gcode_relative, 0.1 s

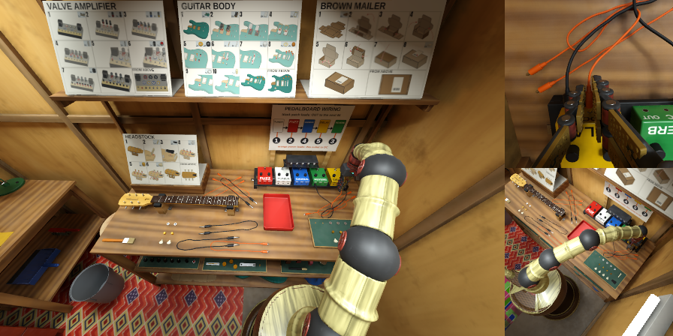R 654 -428 73, -2 0 -100, 12 99 0, 9. Base. Camera 61 177 901, 70 -7 -71, -11 -99 0

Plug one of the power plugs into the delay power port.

G91 G1 X1.4 Y-0.4 Z0.3 A0.0 B0.0 C0.0 S0.0
